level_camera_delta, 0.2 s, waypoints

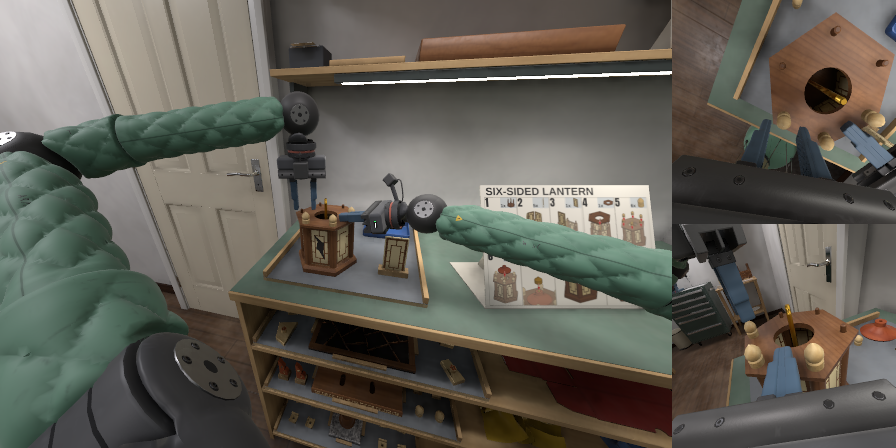R 22 244 553, -87 23 44, 45 0 89, 0. L -80 204 544, 0 100 0, 100 0 3, 33. Base. Camera 420, 0 43 90, 100 0 0

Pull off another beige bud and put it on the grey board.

R499510501498500497500 L500530500500500500500 B500500500
